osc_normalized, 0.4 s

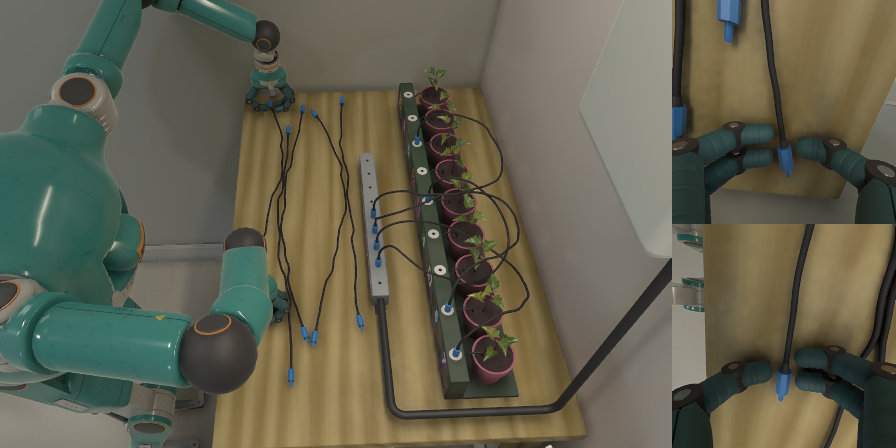R 383 -84 -1, -2 -5 -100, 98 21 -3, 17, tips 0 -18 129, 12 16 129, -12 17 130. L 411 557 -1, -3 4 -100, -100 -8 3, 18, tips 0 18 129, 12 -16 129, -12 -17 130. Base. Camera 504 -645 1009, 4 62 -78, 100 -7 -1

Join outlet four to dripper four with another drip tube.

[0.000, 0.000, 0.000, 0.000, 0.000, 0.000, 0.92, 0.000, 0.029, -0.004, 0.000, -0.032, -0.004, 0.000, -0.035, -0.003, 0.000, 0.000, 0.000, 0.000, 0.000, 0.000, 0.92, 0.000, -0.025, 0.000, 0.000, 0.035, -0.008, 0.000, 0.032, -0.004, 0.000, 0.000, 0.000]
